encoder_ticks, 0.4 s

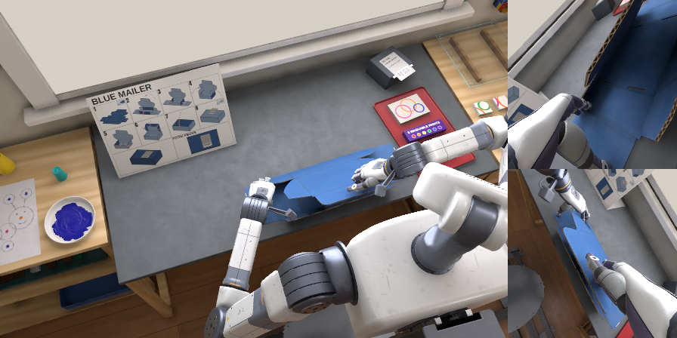R joints 72 41 -87 140 60 -88 65, 317 -87 195, -30 -19 -94, 79 51 -35, 0, tips 64 96 79, 24 79 105, 5 84 111, -13 78 106, -32 69 91. L joints -6 33 -18 116 28 -59 2, 436 201 15, 2 0 -100, -89 45 -2, 96, tips 15 10 122, 21 -104 125, 4 -107 125, -13 -107 122, -28 -104 102. Torso joints 753. Base. Camera -97 369 1349, 44 -11 -89, -24 -97 0
2870,2515,1063,3641,2734,1047,2784,0,64,96,79,24,79,105,5,84,111,-13,78,106,-32,69,91,1981,2422,1845,3364,2364,1378,2066,96,15,10,122,21,-104,125,4,-107,125,-13,-107,122,-28,-104,102,753,0,0,2048

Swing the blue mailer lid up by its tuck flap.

2922,2539,1139,3573,2770,1097,2692,0,64,96,79,23,80,105,5,84,111,-13,79,106,-32,68,91,1987,2421,1840,3351,2370,1375,2061,96,15,8,123,21,-105,125,4,-105,127,-13,-107,122,-28,-104,102,753,0,0,2048
